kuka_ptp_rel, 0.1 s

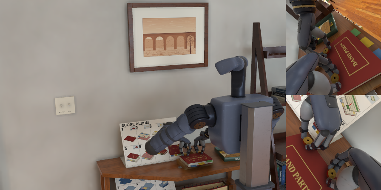R joints 41 25 -66 106 22 -73 45, 496 -10 68, 0 0 -100, 91 41 0, 17, tips 14 29 124, 24 61 125, 6 61 125, -9 41 58, -21 40 52. L joints 40 34 -50 92 78 -71 -50, 492 100 68, 0 1 -100, -3 100 1, 17, tips 16 -30 124, 24 -62 126, 6 -62 125, -9 -41 57, -21 -40 52. Torso joints 729. Base. Camera -1315 901 886, 94 -27 -20, -28 -96 -3

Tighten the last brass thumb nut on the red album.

R: PTP_REL {A1 -1.51, A2 -3.68, A3 1.06, A4 -1.28, A5 -5.73, A6 -7.24, A7 8.17}
R: GRIP(2.2)
R: SET_ring({ring_x -0.9, ring_y 0.7, ring_z -0.7})
L: PTP_REL {A1 2.91, A2 -2.61, A3 -1.75, A4 -5.08, A5 2.92, A6 -6.00, A7 -10.85}
L: GRIP(2.7)
L: SET_index({index_x -0.6, index_y 1.0, index_z 0.1})
L: SET_ring({ring_x -0.9, ring_y -0.7, ring_z -0.7})
